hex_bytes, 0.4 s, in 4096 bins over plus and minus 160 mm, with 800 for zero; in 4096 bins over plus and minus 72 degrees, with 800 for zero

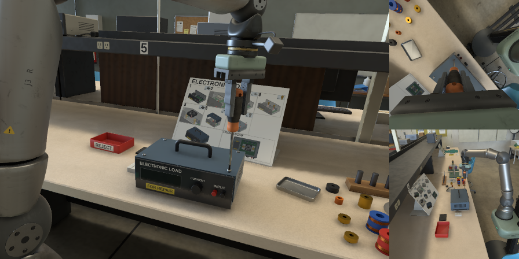R 103 129 572, 0 100 1, -82 0 -58, 32. Base. Camera 388, 2 30 95, 100 -6 0

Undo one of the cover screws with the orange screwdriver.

8027DC7FE80380925ACD6800800800
